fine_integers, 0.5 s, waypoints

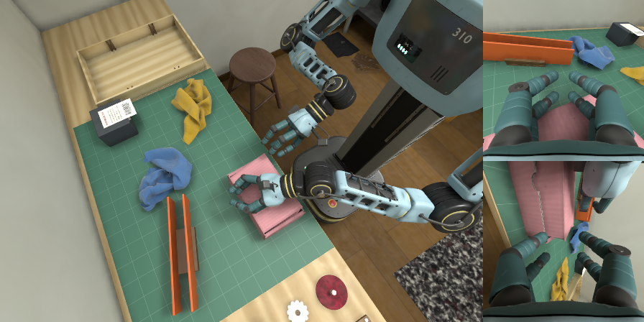R 474 -54 120, 85 1 -53, 53 0 85, 44, tips 18 -30 131, 19 30 131, -19 30 131, -19 -30 131. L 633 16 103, 80 -40 -44, -39 -91 13, 14, tips 18 15 131, 19 -15 131, -19 -15 131, -19 15 131. Base. Camera 690 191 731, -17 -38 -91, -87 49 -4
47354,-5418,12032,16092,16141,8941,4378,1830,-3013,13135,1857,2985,13083,-1857,3026,13112,-1857,-2995,13132,63321,1612,10270,23971,-3879,14397,1403,1803,1534,13102,1857,-1489,13089,-1857,-1487,13097,-1857,1534,13141,0,0,0

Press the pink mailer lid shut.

51446,-20039,16042,16148,16168,8839,4405,1830,-3006,13133,1857,2999,13080,-1857,3025,13106,-1857,-3012,13120,53471,3290,14143,27558,-4525,11390,1435,1799,1564,13064,1857,-1482,13093,-1857,-1444,13115,-1857,1520,13146,8,-15,7
